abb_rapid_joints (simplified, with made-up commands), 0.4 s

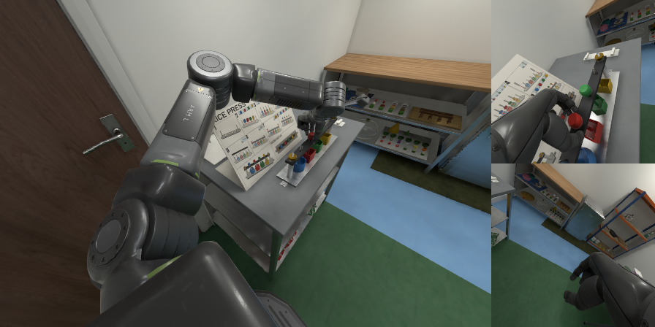R joints 140 71 -104 103 -89 82 -148, 474 -371 323, 0 0 -100, 100 0 0, 12, tips 14 28 125, 15 66 126, 6 43 74, -10 41 66, -22 39 60. L joints 119 41 -123 88 69 -76 104, 610 321 132, 7 -2 -100, -61 -79 -2, 37, tips 15 -21 124, 23 -72 125, 6 -73 125, -10 -41 65, -21 -39 60. Torso joints 230. Base. Head 50 41. Camera 97 64 521, 42 58 -70, 76 -64 -8
T_ROB_R: MoveAbsJ [140.4,70.9,-104.4,103.1,-89.3,82.1,-148.1], v10, fine, tool0;
T_ROB_R: g_MoveTo 11.6;
T_ROB_R: Set_thumb [14.4,28.0,124.8];
T_ROB_R: Set_index [14.9,65.9,125.6];
T_ROB_R: Set_middle [6.4,43.3,74.3];
T_ROB_R: Set_ring [-9.8,40.6,66.0];
T_ROB_R: Set_little [-21.5,39.3,59.8];
T_ROB_L: MoveAbsJ [119.2,40.6,-123.0,87.7,69.1,-75.8,103.6], v10, fine, tool0;
T_ROB_L: g_MoveTo 37.0;
T_ROB_L: Set_thumb [15.0,-20.6,123.8];
T_ROB_L: Set_index [23.4,-72.4,125.2];
T_ROB_L: Set_middle [6.0,-72.8,124.8];
T_ROB_L: Set_ring [-9.8,-41.3,64.8];
T_ROB_L: Set_little [-21.0,-39.0,59.6];
Set_torso [230.0];
Set_base [0.0,0.0,0.0];
Set_head [50.0,40.8];

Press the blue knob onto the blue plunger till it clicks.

T_ROB_R: MoveAbsJ [140.5,70.9,-104.4,103.1,-89.2,82.2,-148.1], v10, fine, tool0;
T_ROB_R: Set_thumb [14.5,27.9,124.8];
T_ROB_R: Set_index [14.8,65.7,125.6];
T_ROB_R: Set_middle [6.3,43.3,74.1];
T_ROB_R: Set_ring [-9.9,40.6,66.0];
T_ROB_R: Set_little [-21.0,39.1,59.1];
T_ROB_L: MoveAbsJ [121.8,40.4,-123.5,87.5,71.2,-76.6,102.2], v50, fine, tool0;
T_ROB_L: g_MoveTo 37.2;
T_ROB_L: Set_thumb [15.1,-20.4,123.8];
T_ROB_L: Set_middle [5.9,-72.9,124.8];
T_ROB_L: Set_ring [-9.8,-40.3,65.4];
T_ROB_L: Set_little [-20.7,-39.0,59.7];
Set_head [49.9,40.8];
